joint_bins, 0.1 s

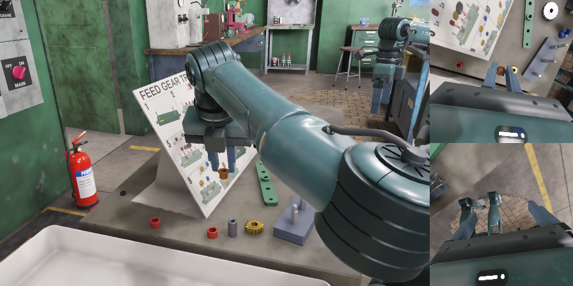R joints 122 73 -99 137 -67 98 -115, 288 -260 989, 0 0 -100, 0 -100 0, 110. L joints 118 78 -104 107 -68 84 -34, 423 332 996, 16 -34 -93, -90 -44 0, 20. Torso joints 315. Base. Camera 93 777 1274, 57 -72 -39, -79 -61 -2

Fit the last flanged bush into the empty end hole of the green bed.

128 128 128 128 128 128 128 255 125 116 131 130 129 123 133 0 128 128 128 128
